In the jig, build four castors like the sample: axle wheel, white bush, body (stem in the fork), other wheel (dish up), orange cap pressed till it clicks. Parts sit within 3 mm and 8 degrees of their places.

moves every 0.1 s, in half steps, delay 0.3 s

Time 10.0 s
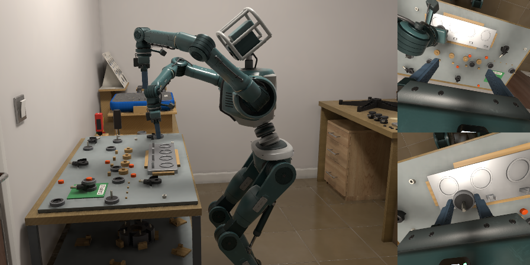C514 R450622723512599502509501400048e469545786 L440556692501600500510500401110e501514651

R504534494
R500512500500500500500
hold
hold
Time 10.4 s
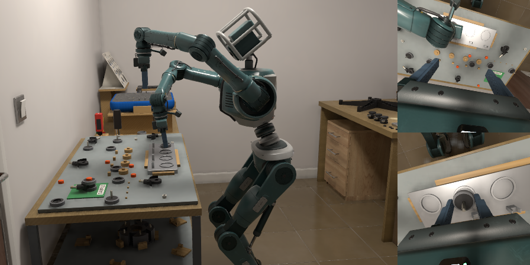C514 R457631714514599501509500400048e468549779 L440556691501600500510500401110e501514651

R498502501
R496506501
R498508501502500499500
R500508500
R498506501501500502500
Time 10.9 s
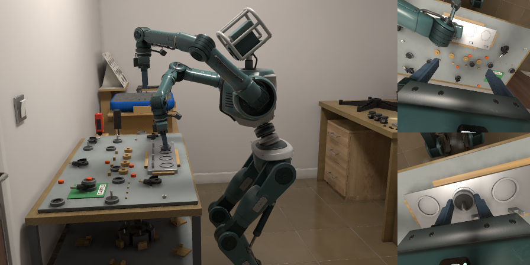C514 R456632714514599501509500400048e468549779 L440556692501600500510500401110e501514651

R496506499499500504500
R498508501497500516500
R500508500496500527500
R501504502498500520500
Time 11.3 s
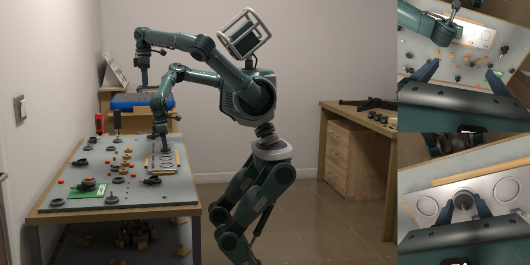C514 R456634714513599502509501400048e468550779 L440556691501600500510500401110e501514651

R500502500
hold
hold
R500500500500500500516
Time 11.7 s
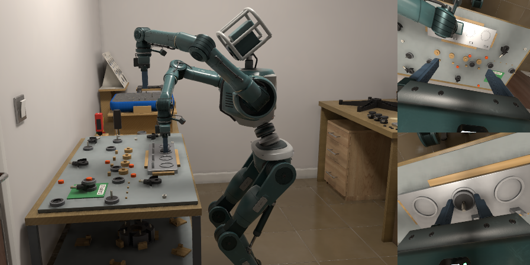C514 R456635714499600500509501400048e469546779 L440556691501600500510500401110e501514651

hold
hold
hold
hold
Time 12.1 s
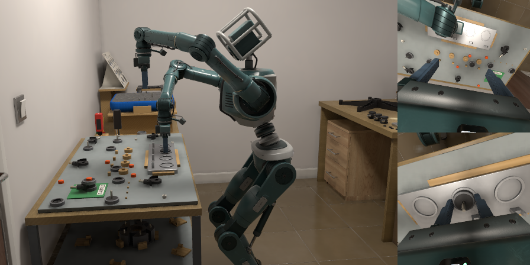C514 R456635714499600501509501400059e469546779 L440556691501600500510500401110e501514651

hold
R500472500500500500467
R499442503
R491426518
R480426534
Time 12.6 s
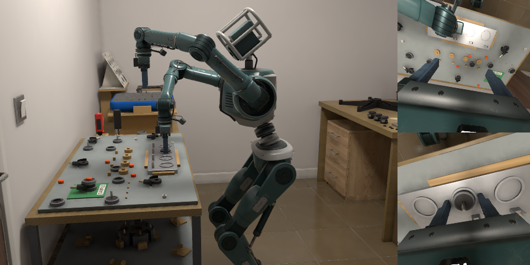C514 R456633714499600500509501400061e469545779 L440556691501600500510500401110e501514651

R463446559e512472555
R450472578
R447496586
R445510588
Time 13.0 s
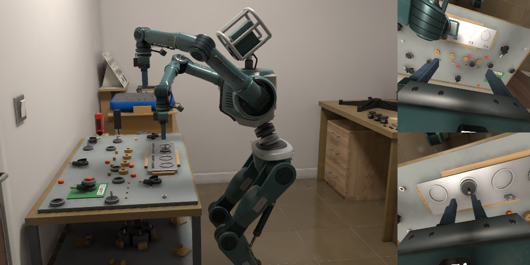C514 R451618722499600500509500400031e472538789 L440556691501600500510500401110e501514651

R445516588
R447516588e509514552
R447518586e512512547
R446518584
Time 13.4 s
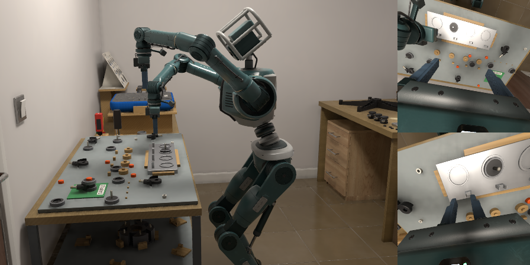C514 R440619741500600500509500400031e474541803 L440556691501600500510500401110e501514651

R445522586
R445522586
R447522586
R449522585
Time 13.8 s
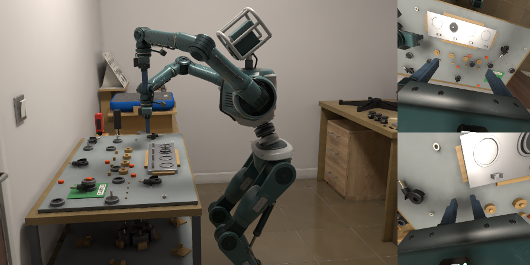C514 R428623760500600500509500400031e476545813 L440556691501600500510500401110e501514651

R447522586
R448524583e498524507
R459532565e496526501
R471538546e494538502
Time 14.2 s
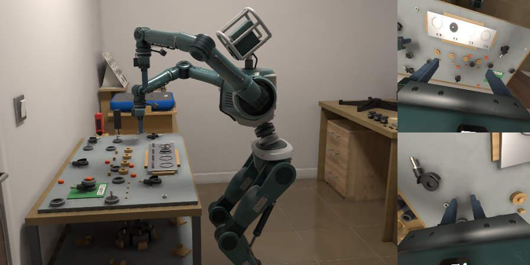C514 R417628780500600500509500400031e477552818 L440556691501600500510500401110e501514651

R485526524e497530503
hold
hold
hold
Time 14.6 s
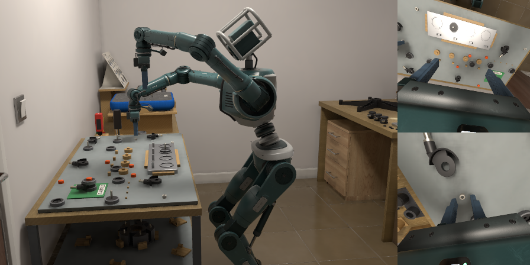C514 R410635791501600501509501400031e476558819 L440556692501600500510500401110e501514651

R500518500
R500532500
R500530500
R498520501
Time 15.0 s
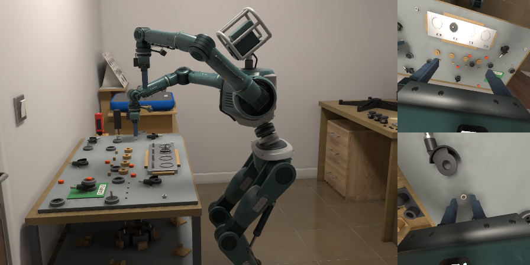C514 R410636791500600501509501400031e476559819 L440556691501600500510500401110e501514651

R500510500
hold
hold
hold
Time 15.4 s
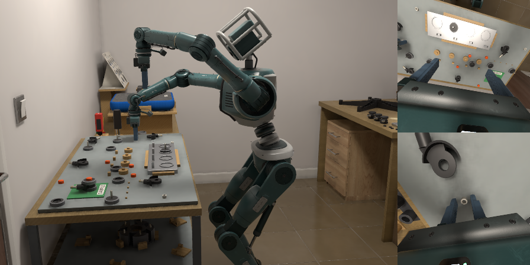C514 R410641791500600501509501400031e475561818 L440556691501600500510500401110e501514651

R500500500500500500469
hold
hold
hold
hold
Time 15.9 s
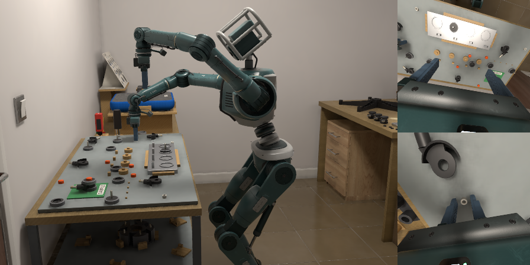C514 R410641791500600501509501400022e475561818 L440556691501600500510500401110e501514651

hold
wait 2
R503470495
R508444487
R526444459
